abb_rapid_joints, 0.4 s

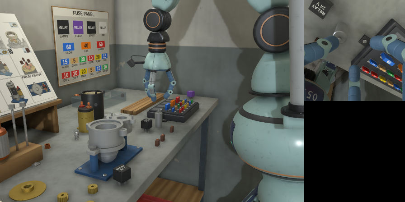R joints 0 16 133 0 24 83, 336 -4 107, 1 0 -100, 12 -99 0, 48, tips 0 -32 147, 27 16 147, -28 16 146. Torso joints 282. Base. Camera -36 836 329, 41 -88 -26, -91 -42 0
MoveAbsJ [0.5,15.5,132.6,-0.4,24.0,82.9], vmax, fine, tool0;
g_MoveTo 47.6;
Set_thumb [0.0,-31.6,146.7];
Set_index [27.5,16.0,146.6];
Set_middle [-27.5,16.2,146.4];
Set_torso [281.8];
Set_base [0.0,0.0,0.0];

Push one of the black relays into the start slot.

MoveAbsJ [-7.5,17.7,132.0,-2.4,22.4,110.0], vmax, fine, tool0;
Set_thumb [0.0,-31.1,146.7];
Set_index [27.4,16.1,146.6];
Set_middle [-27.2,15.9,146.5];
